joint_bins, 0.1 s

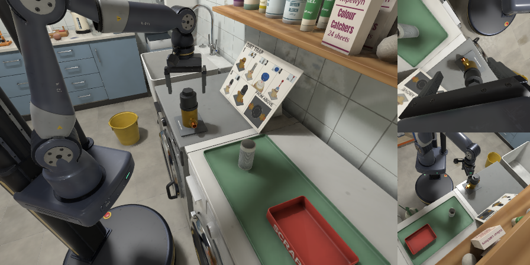R joints -49 23 78 -1 80 125, 346 329 1093, 0 -1 -100, -97 -26 0, 110. Torso joints 504. Base. Camera 583 -300 1448, -23 73 -64, 96 27 -4

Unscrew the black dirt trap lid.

121 136 118 128 130 160 255 128 128 128 128
